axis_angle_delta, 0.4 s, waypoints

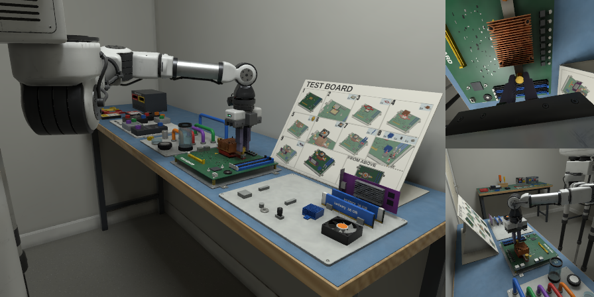R 759 163 61, 0 0 -100, 100 7 0, 16. Base. Camera 147 -606 353, 55 79 -29, 82 -57 1

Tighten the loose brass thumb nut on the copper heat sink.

position: 0.0 0.1 0.1; rotation: 0.01 -0.01 -1.00 50.4; gripper: 0.0
